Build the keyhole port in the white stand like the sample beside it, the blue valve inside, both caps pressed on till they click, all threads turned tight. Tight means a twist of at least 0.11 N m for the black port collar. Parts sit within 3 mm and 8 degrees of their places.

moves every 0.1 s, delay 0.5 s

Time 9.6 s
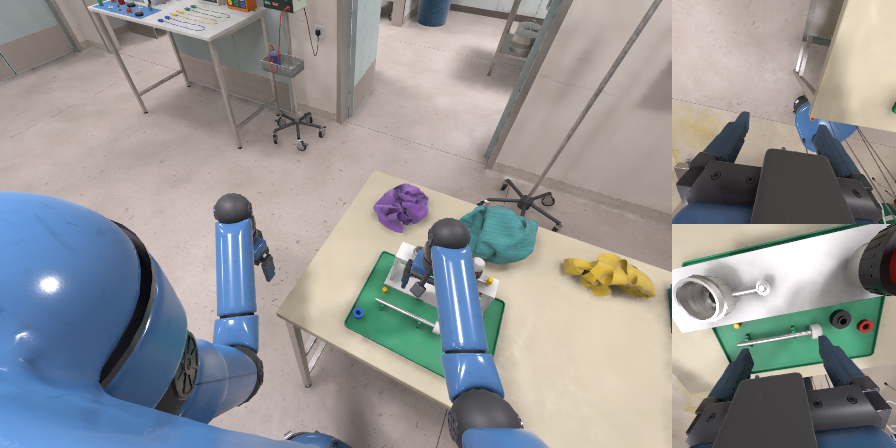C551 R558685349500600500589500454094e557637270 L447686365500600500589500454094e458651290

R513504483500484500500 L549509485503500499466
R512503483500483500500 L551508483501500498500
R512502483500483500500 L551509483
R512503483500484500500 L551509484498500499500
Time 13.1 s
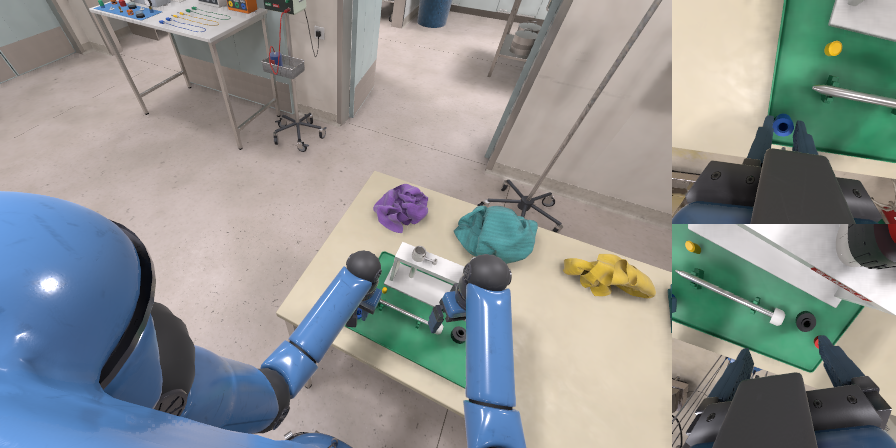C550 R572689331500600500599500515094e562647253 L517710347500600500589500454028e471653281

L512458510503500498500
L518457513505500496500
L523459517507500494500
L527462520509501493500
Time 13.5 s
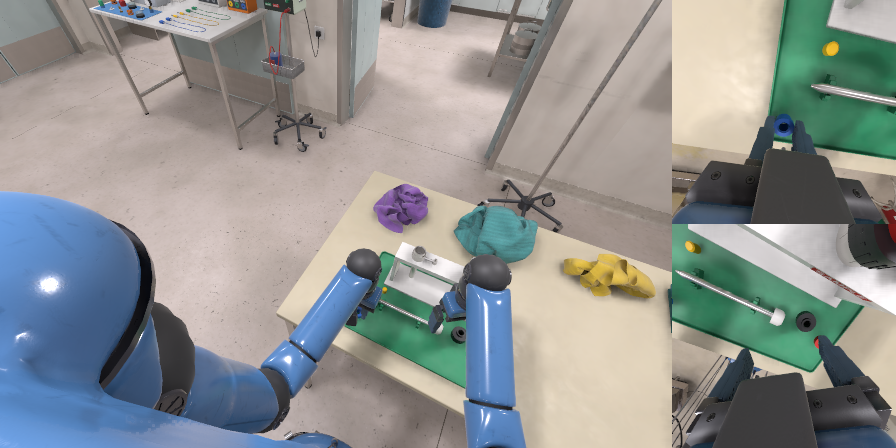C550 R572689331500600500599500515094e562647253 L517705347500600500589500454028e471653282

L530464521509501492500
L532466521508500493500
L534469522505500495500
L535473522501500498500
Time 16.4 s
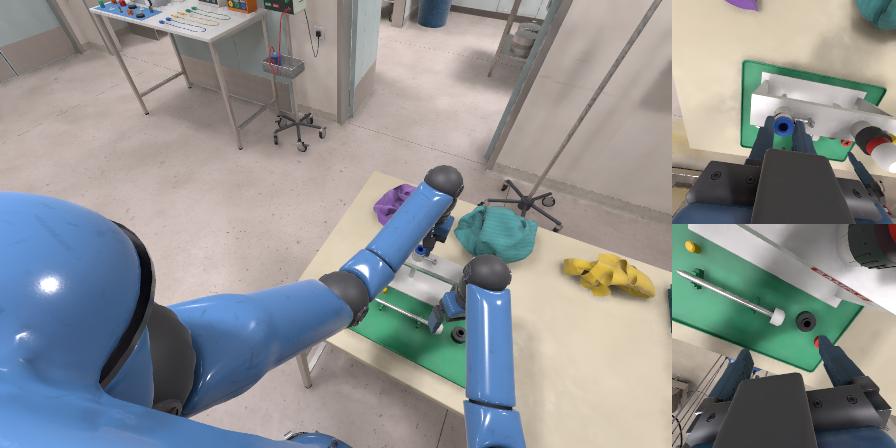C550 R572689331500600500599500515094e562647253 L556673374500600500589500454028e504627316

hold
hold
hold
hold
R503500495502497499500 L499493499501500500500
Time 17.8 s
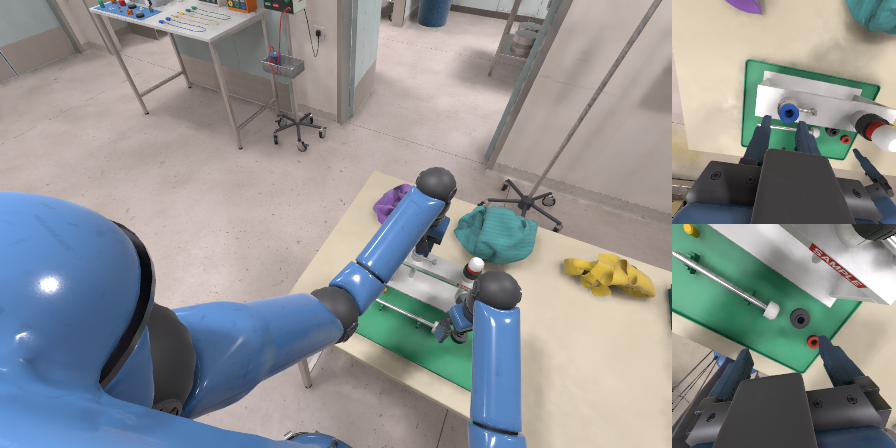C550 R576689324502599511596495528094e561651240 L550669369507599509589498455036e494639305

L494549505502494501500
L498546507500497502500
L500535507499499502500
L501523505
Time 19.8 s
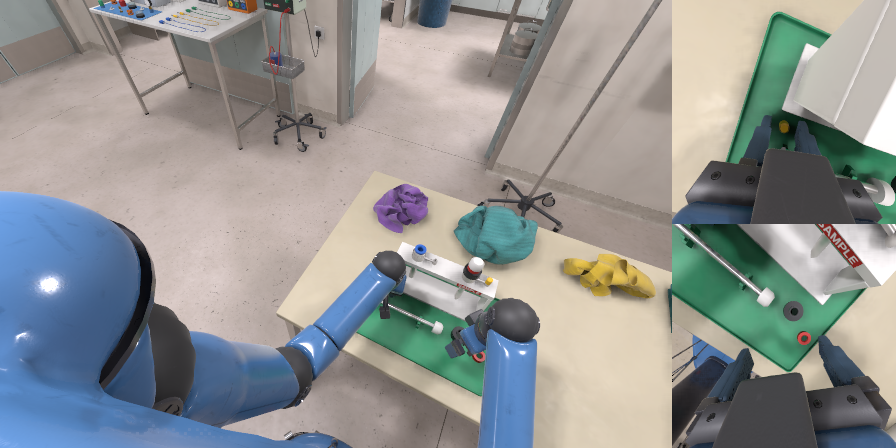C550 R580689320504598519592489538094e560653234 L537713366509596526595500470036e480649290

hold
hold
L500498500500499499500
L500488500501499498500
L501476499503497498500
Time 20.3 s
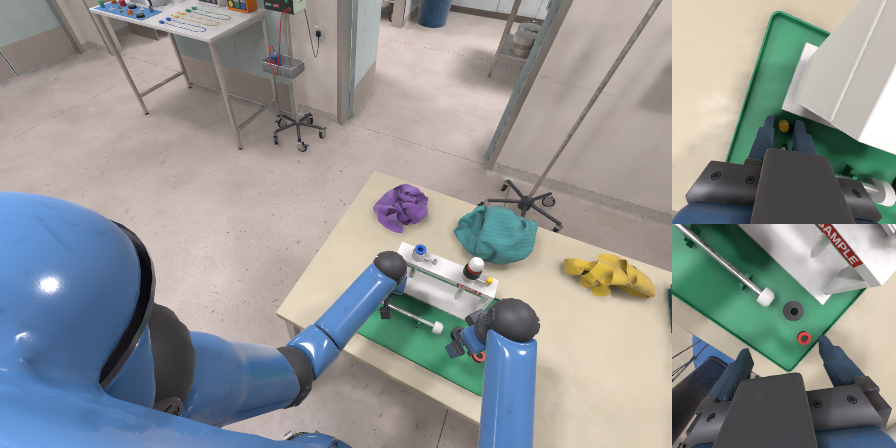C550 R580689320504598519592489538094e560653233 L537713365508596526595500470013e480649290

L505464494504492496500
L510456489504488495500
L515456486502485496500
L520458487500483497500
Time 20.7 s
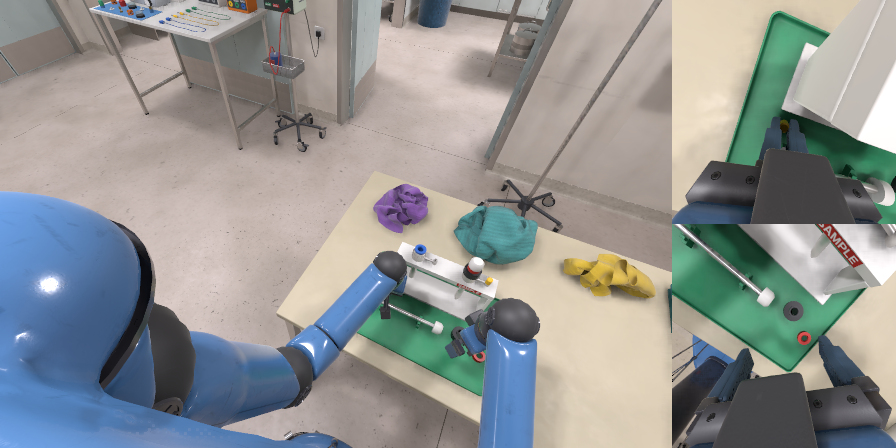C550 R580689320504598519592489538094e560653233 L537712365509596526596500471012e479650289

L524462491498483499500
L526465495496483501500
L528468502495483502500
L529470508495484503500
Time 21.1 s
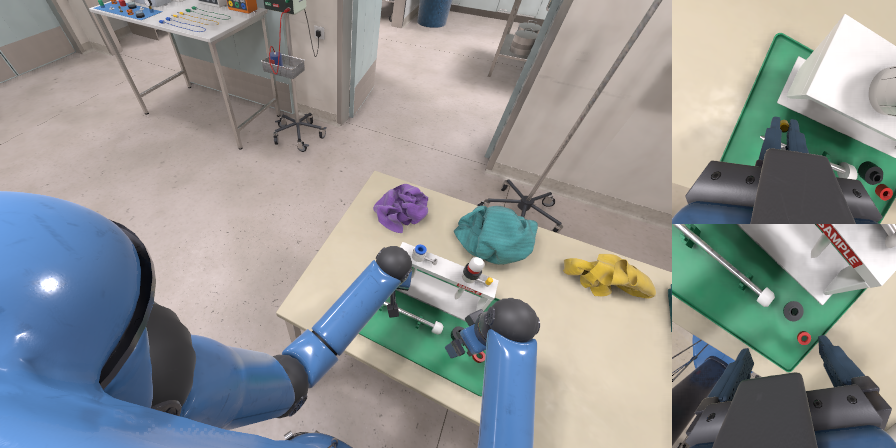C550 R580689320504598519592489538094e560653234 L540695362510594533599495484012e480650286

L530473515496485503500
L530478521498486503500
L524489520499489502500
L517500516500492501500
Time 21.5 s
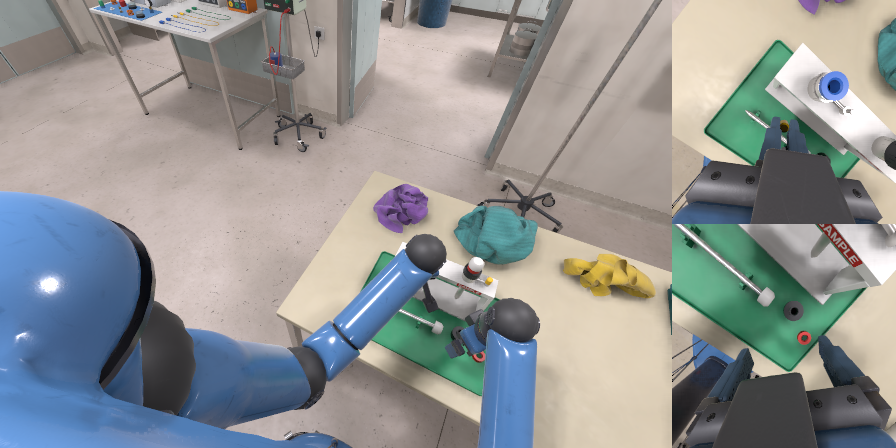C550 R580689320504598519592489538094e560653234 L551679359502595531599494510012e492645293

L508509509500496500500
L502513503500498499500
L499509500
L499503500
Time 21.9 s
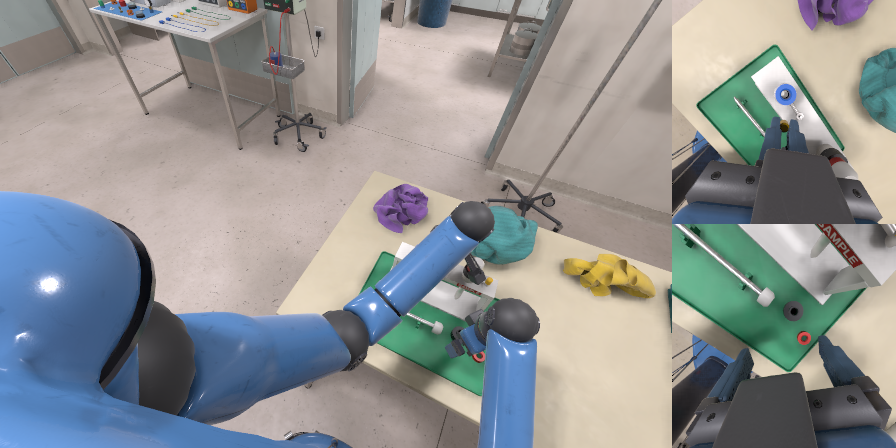C550 R580689320504598519592489538094e560653233 L564668366491596526594500533012e509631305

hold
hold
L500502497501501500500
L499504495
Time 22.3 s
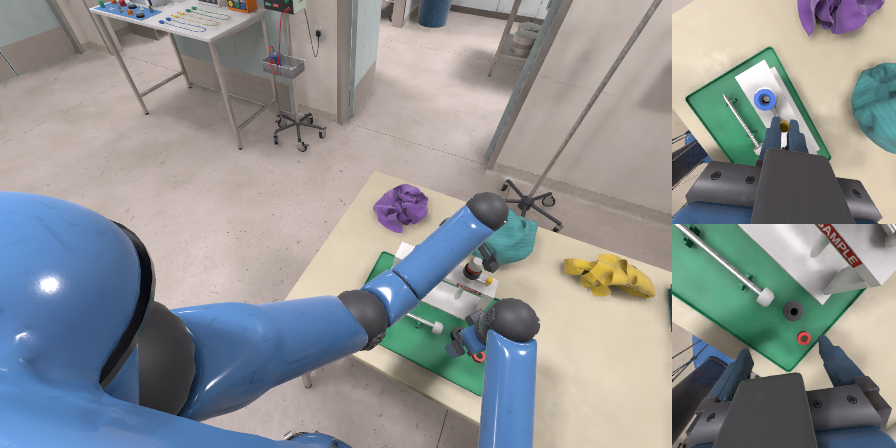C550 R580689320504598519592489538094e560653233 L567672370489596525592501539012e511628307

L499507496
L500509498
L500510499
L500510500
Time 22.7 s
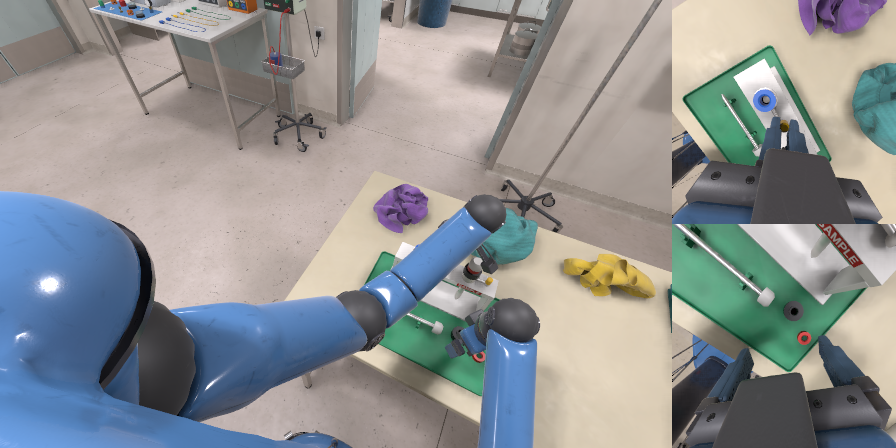C550 R580689320504598519592489538094e560653233 L567673370489596525592500539012e510629306

L500511500
L500515500
hold
hold
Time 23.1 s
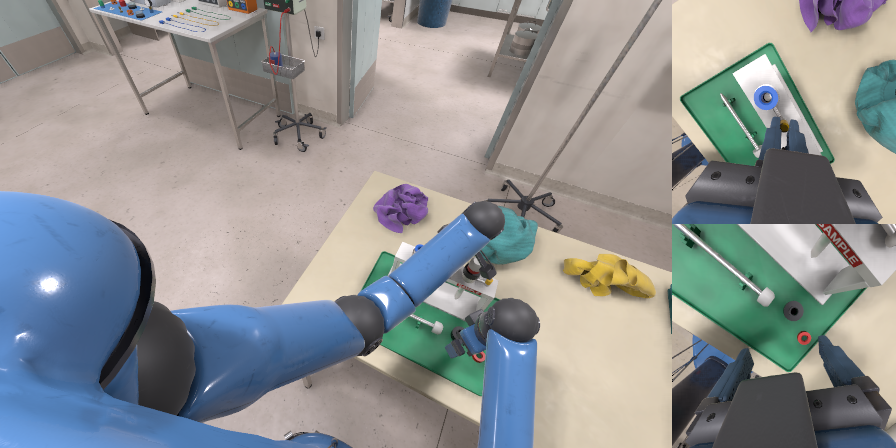C550 R580689320504598519592489538094e560653234 L567676369489596526592500538012e510630305

L499509500
L499504500
L500499500
L500496500
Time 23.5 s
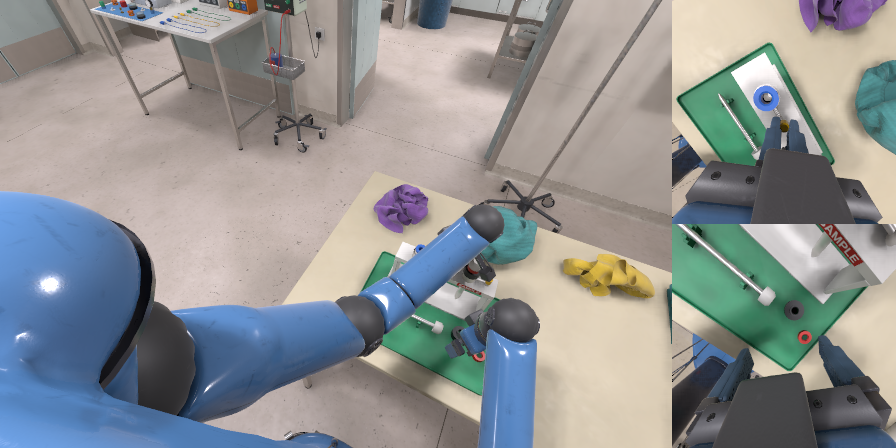C550 R580689320504598519592488538094e561653235 L568677370490596528592499538012e511630306

L500495500
hold
hold
hold
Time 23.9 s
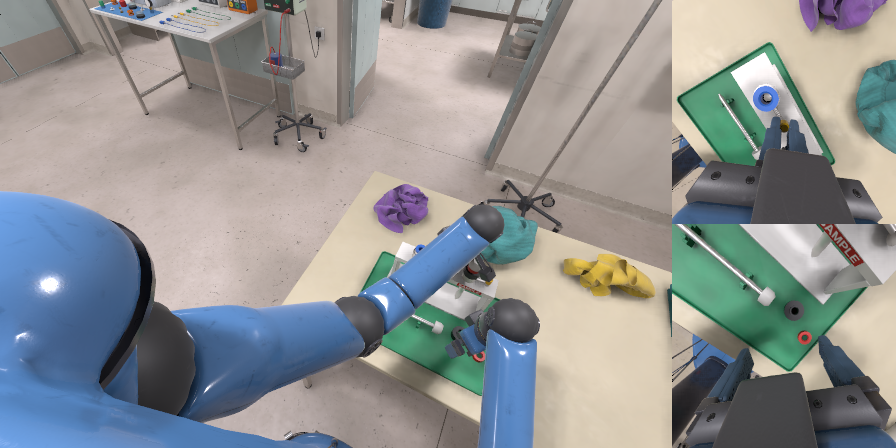C550 R580689320504598519592489538094e560653234 L567676369489596526592500538012e510630305

hold
L500501500
L500502500
L499502499
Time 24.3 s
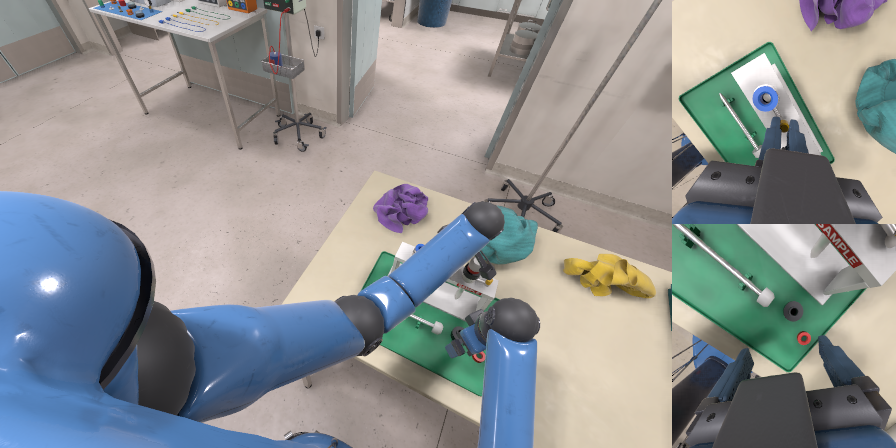C550 R580689320504598519592489538094e560653233 L567675368490596526592500538012e510630305

hold
hold
L500499500
hold
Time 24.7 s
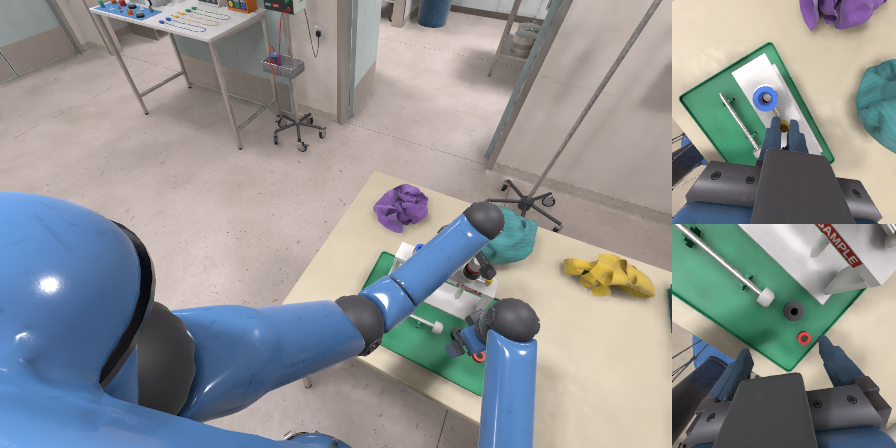C550 R580689320504598519592489538094e560653233 L567676368490596526592500538012e510630305

hold
hold
L500498500
hold
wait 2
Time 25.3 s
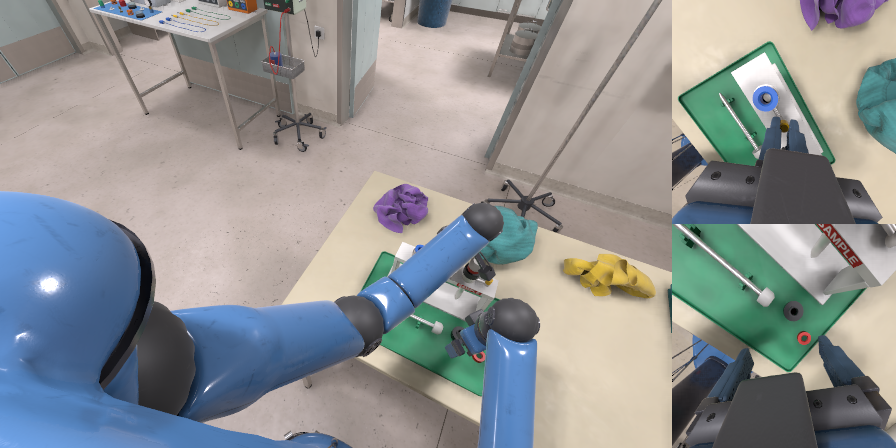C550 R580689320504598519592489538094e560653233 L567676368490596526592500538012e510630305

L500500499500500500513
hold
hold
hold
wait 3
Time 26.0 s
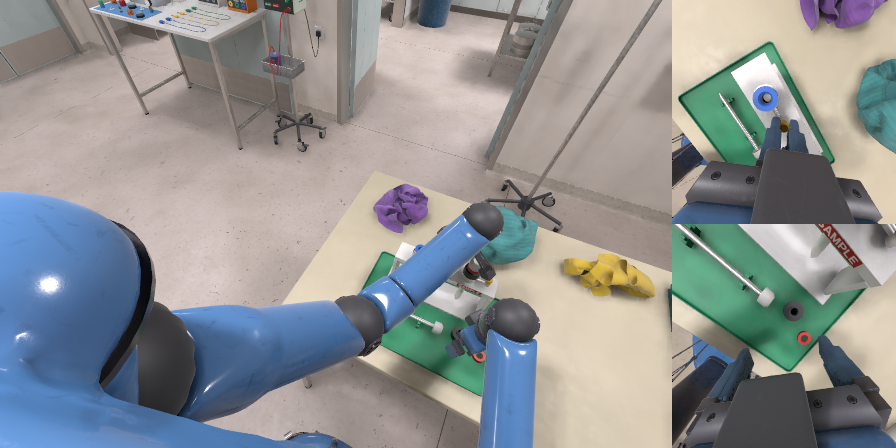C550 R580689320504598519592489538094e560653233 L567676368490596526592500538013e510630305

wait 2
R501502502500496499468 L499490500
R503503503501492498500 L499482500501500500500
R506504503500489497500 L499483500503503499500
R508504503499485497500 L497488500506506497500
R509502504499483497500 L492492499509509496500
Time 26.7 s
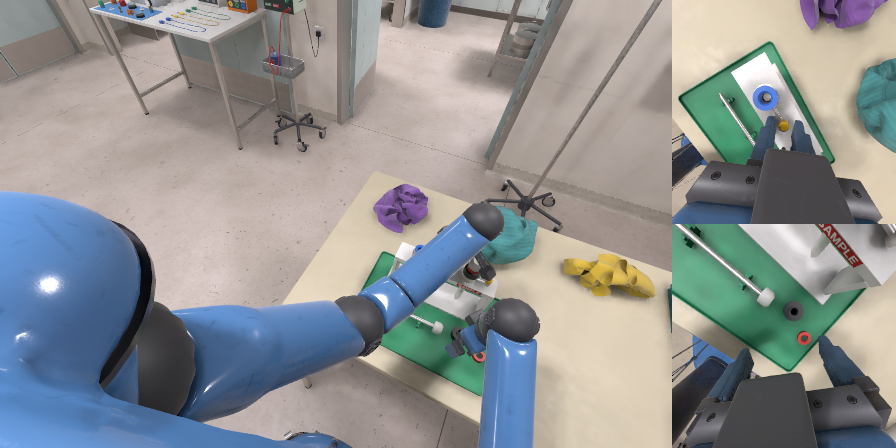C550 R580689320504598519592489538094e560653233 L567676368490596526592500538025e510630305

R508502504499482497500 L487494498511511495500
R507502505498482496500 L485497497512512495500
R505501506497482496500 L485501497513512497500
R503501506497483497500 L485505496513512498500
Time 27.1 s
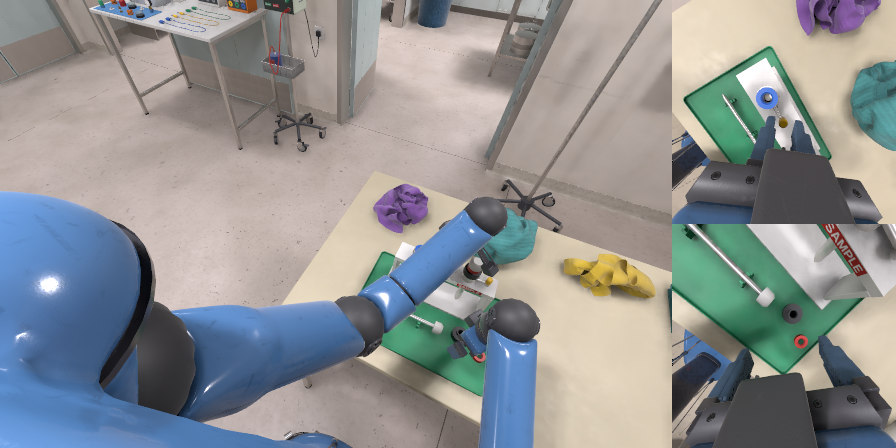C550 R582691321505598520585486550094e561653235 L566670368492595529594497535025e508632303

R502503507497483498500 L486507496513511498500
R501503508497482498500 L487508496514511498500
R500503507496482498500 L488509495514512498500
R499503506496483499500 L488510494514511499500
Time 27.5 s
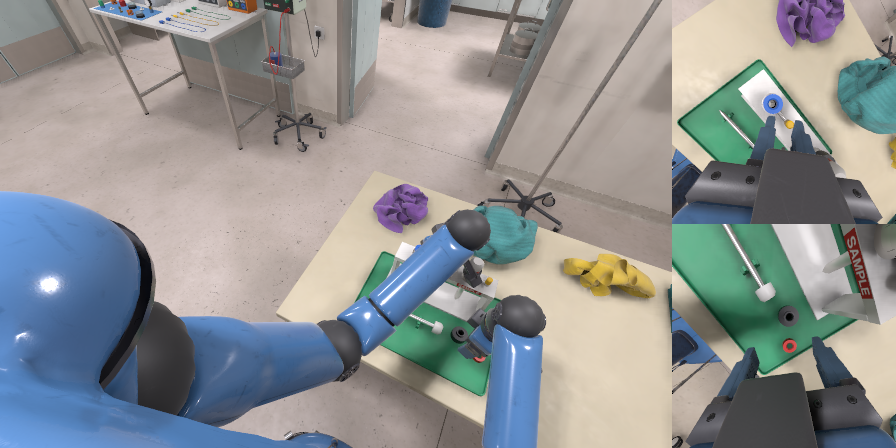C550 R585692324504598518567484572063e562652238 L561668368505589545598486517025e496643294

R498504506496483499500 L488511494514511500500
R498504506496482499500 L489512494514511501500
R498505505496482499500 L491513494514510500500
R498505505496482499500 L493516494515509500500
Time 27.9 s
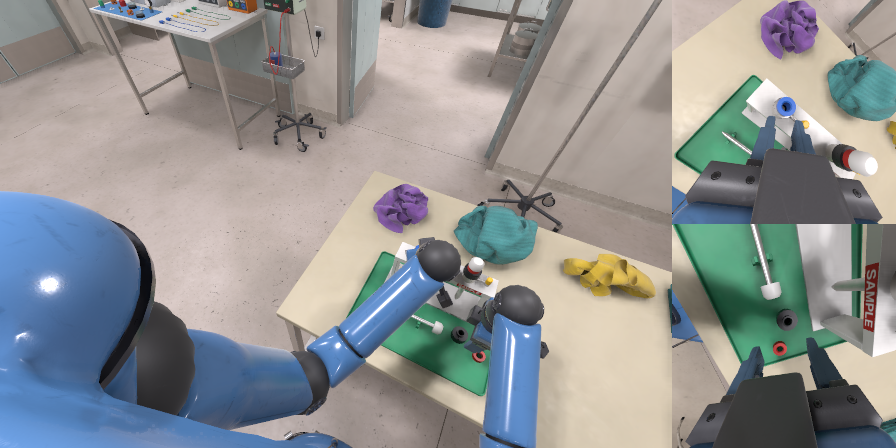C550 R586693327503599514545486588062e563650243 L555671366517578561598482496025e482650283

R498506505497482500500 L494517494516509501500
R498507505497483500500 L498518496516509501500
R498507505497483500500 L502519498515508500500
R498508504497482500500 L506516503513507500500
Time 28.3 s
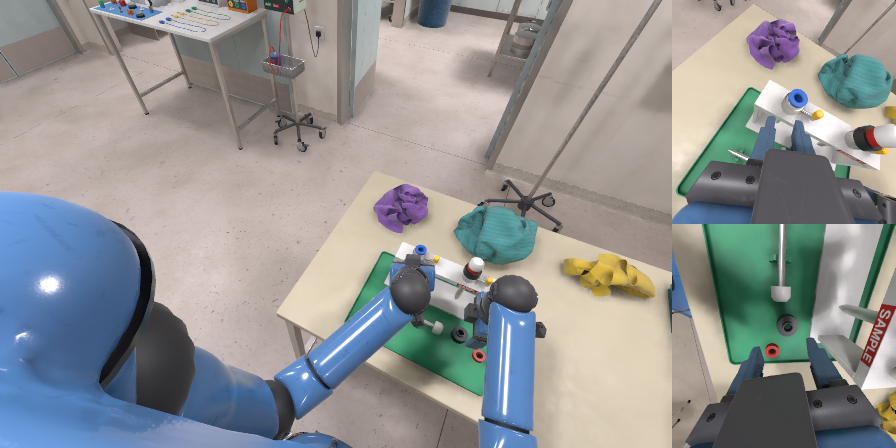C550 R585695329502600508519491598062e565649249 L550676363528563572596485476025e469654273

R499508503498482500500 L509511507511505500500
R499509502499484500500 L509507510507503500500
R500509502499487501500 L507505511
R500510501499493500500 L503502507
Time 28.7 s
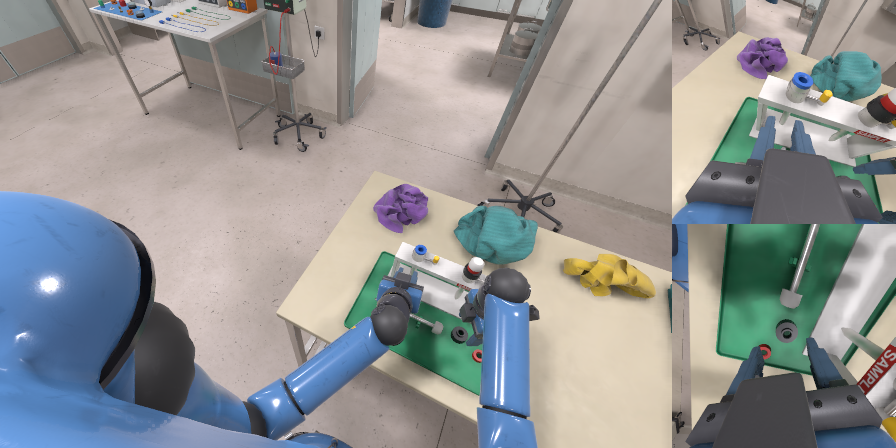C550 R584698332501600503491497600062e565647253 L548684361538545581592494461025e461654267

R500511500500497500500 L501500502
R499507499
hold
hold
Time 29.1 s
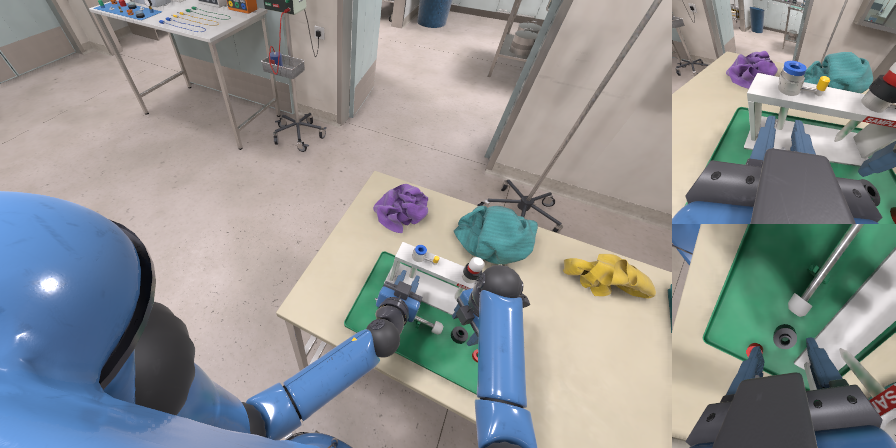C550 R584702333500600500466500594062e565646255 L552689364543534584589500454025e463654269

R500500500
hold
hold
hold
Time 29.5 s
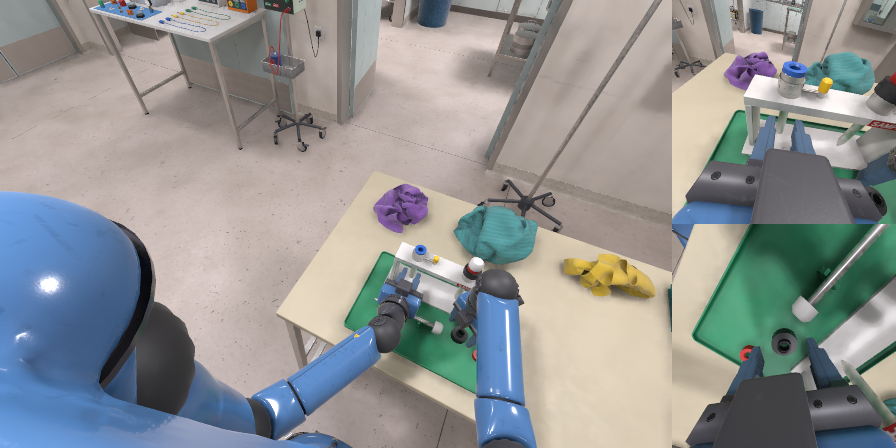C550 R584706333500600500461500592062e565646255 L552689366543534584589500454025e464654270

L500500499
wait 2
L500500500
hold
R500503500 L502502504
R501510501 L505504511
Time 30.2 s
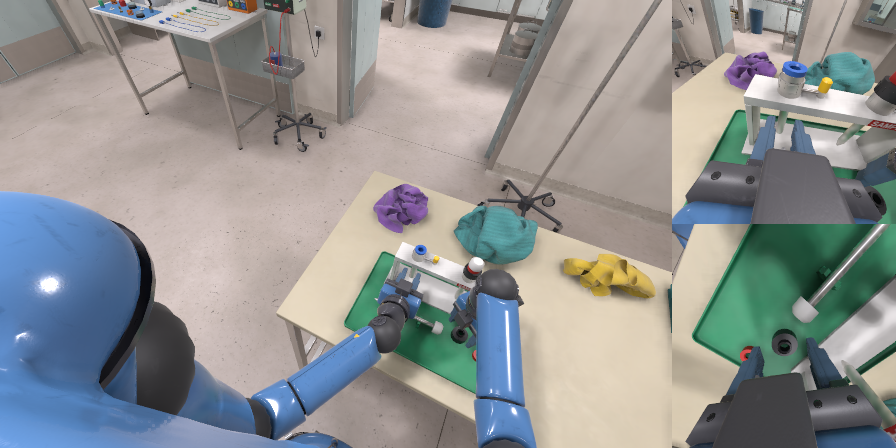C550 R584706333500600500461500592062e565646255 L552689365543534584589500454025e464654270

R501514501 L507506516
R501514501 L509507518
R500511500 L509507516
L508505514
L505503509
L502501503
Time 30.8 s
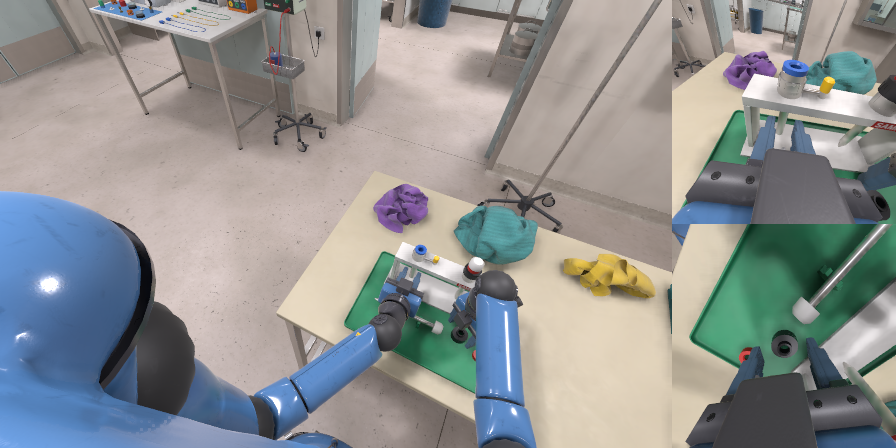C550 R584709333500600500461500592062e566646256 L554691369543534584589500454025e467654273

L500500500
hold
hold
R500500500500500500460 L500500500500500500474
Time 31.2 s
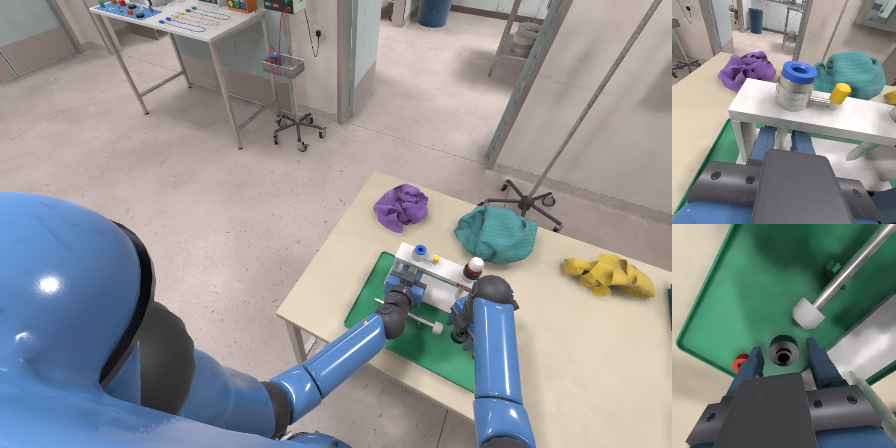C550 R584712333500600500461500592062e565645256 L557693375543534584589500454025e473653277

R500500500500500500460
R500500500500500500460
hold
R500499500500500500460
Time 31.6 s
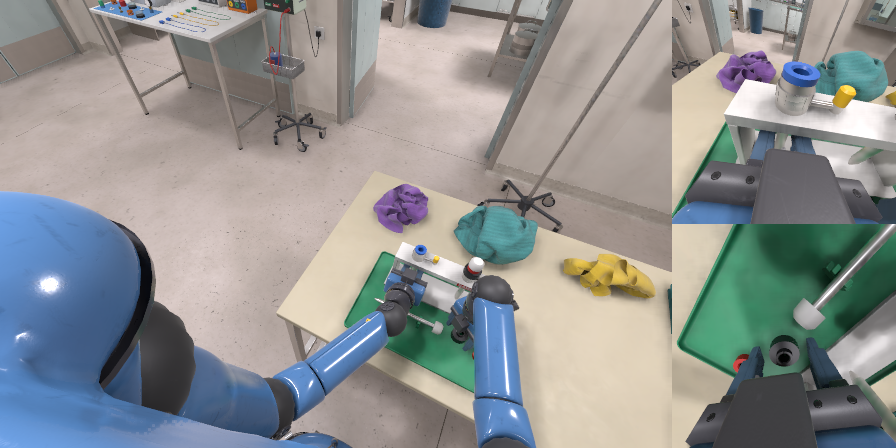C550 R584712333500600500461500592062e566645256 L558694376543534584589500454025e473653278

R500499500500500500490
R500493500500500500490
R499482499500500500490
R497472500501498499500
R495465503501493499500
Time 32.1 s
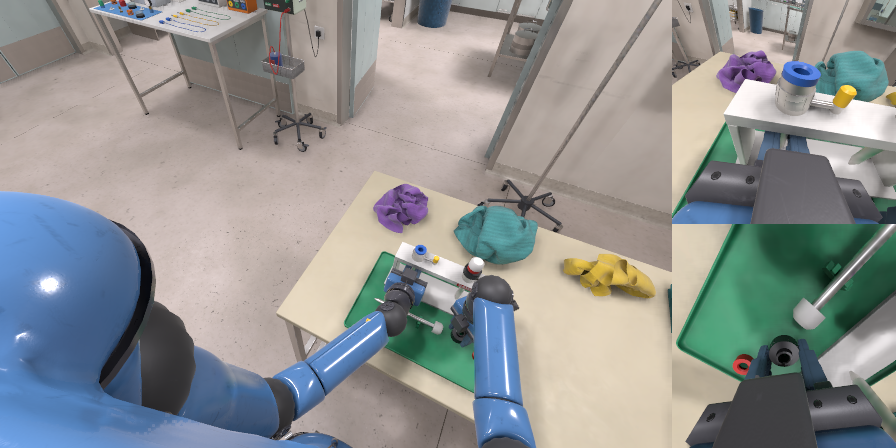C550 R584712333500600500461500592039e566645256 L558694376543534584589500454014e473653278

R491460507501489500500
R488456513502486500500
R485456518502484499500
R482459523502483499500
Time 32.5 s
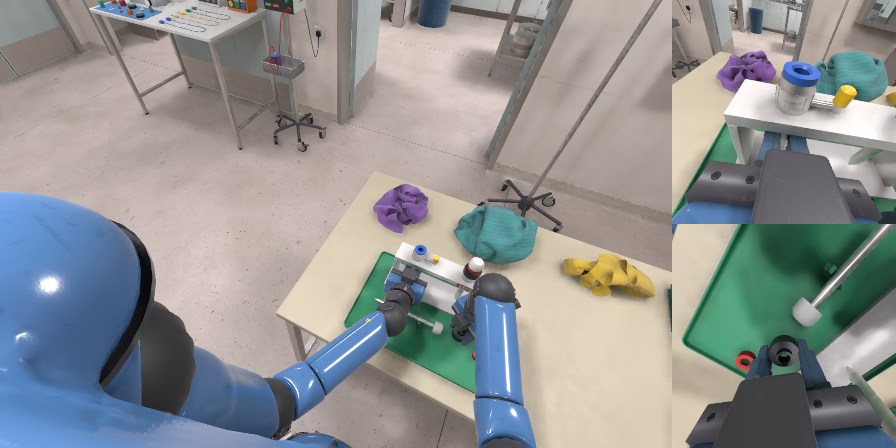C550 R583705333500600501460499592039e565646255 L558694376543534584589500454014e473653278

R481462528502483499500
R480465531502484499500
R478469534501485500500
R477473537500485500500
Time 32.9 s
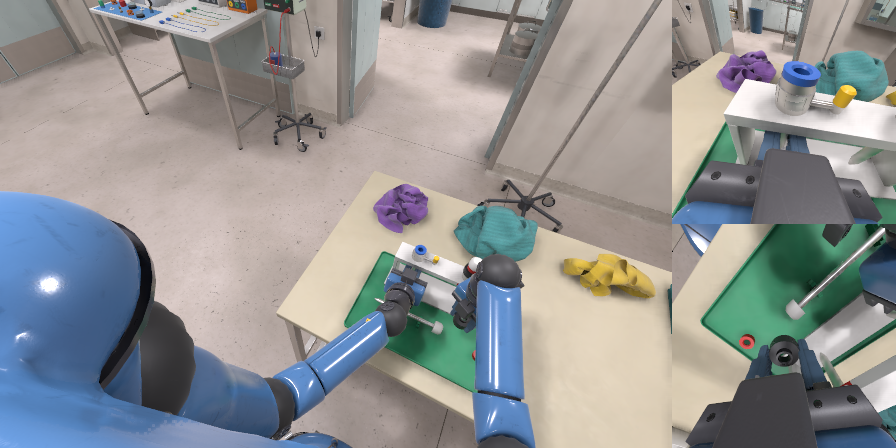C550 R579689337501600504445497583039e564644259 L558694376543534584589500454014e473653278

R477477539498486500500
R477482540497488500500
R480489536497490500500
R484499528498493500500
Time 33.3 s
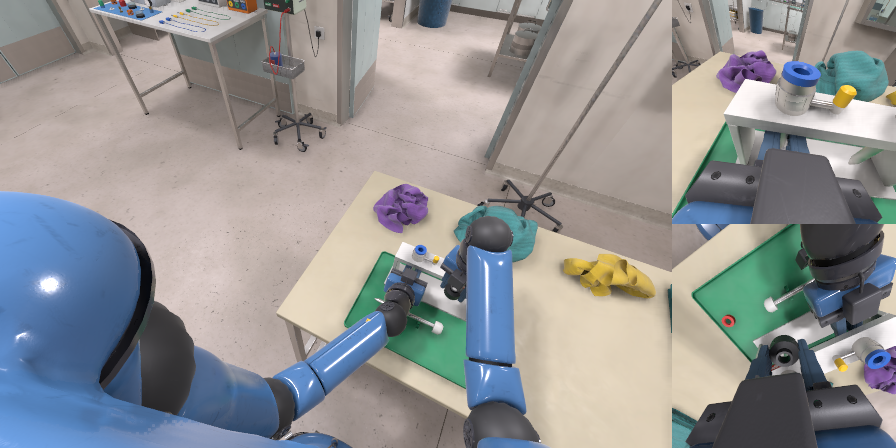C550 R571672350501600506426497567039e562636272 L558694376543534584589500454014e473653278

R490507517499497500500
R496513507 L500499499
R500512501500500500500
hold
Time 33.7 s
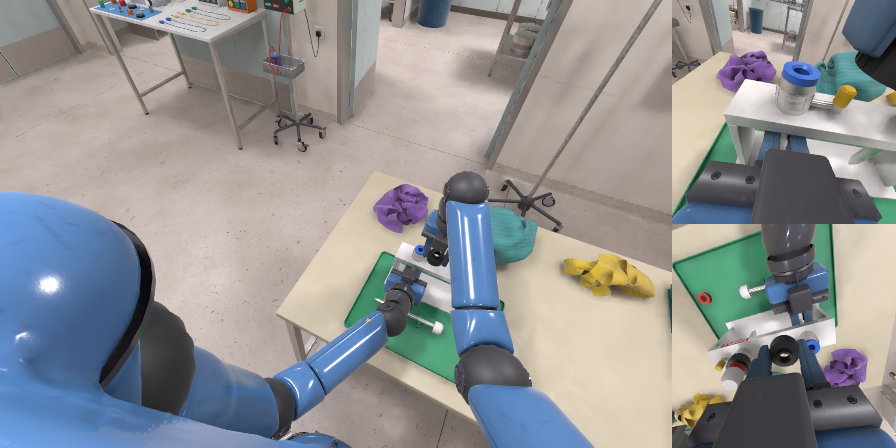C550 R560663367500600502414499550039e558620289 L558694376543534584589500454014e473653277

hold
hold
R501505500
R501509501
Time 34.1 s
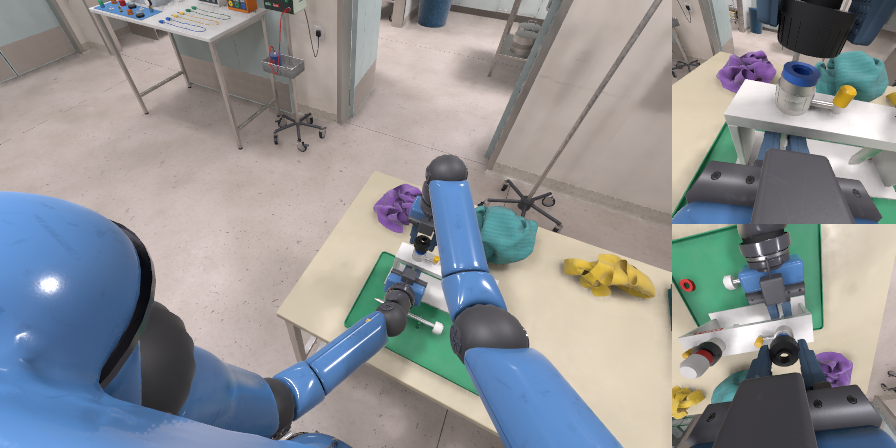C550 R556667374500600500411500546039e556614294 L558694376543534583589500454014e473653277

R501510501
R500510500
R500506500
hold
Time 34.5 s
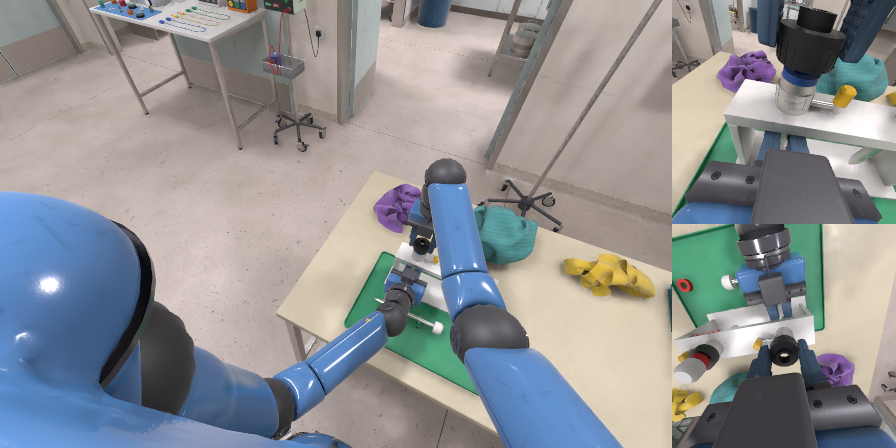C550 R557668374500600500411500546039e556614294 L558694376543534583589500454014e473653277

hold
R500502500500522500500
R500502500500544500500
R500501500500551500500
